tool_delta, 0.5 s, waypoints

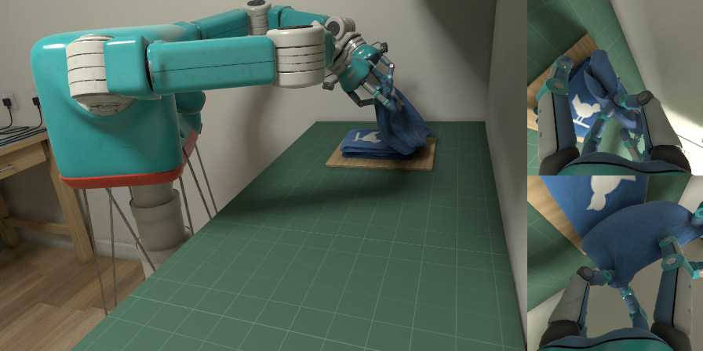R 261 227 985, 70 71 5, 71 -70 -2, 1, tips 0 -7 118, 75 0 121, 0 7 119, -76 0 121. L 309 222 1112, 47 72 -51, 81 -59 -7, 0, tips 0 8 120, 75 0 121, 0 -5 118, -76 0 122. Base. Camera 393, -4 37 93, 99 11 0

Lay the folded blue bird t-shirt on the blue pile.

R522420498507503502499t500522482i500500500m500467468r500500500 L522419499507503497499t500477480i500500500m500531468r500500500 B500500500
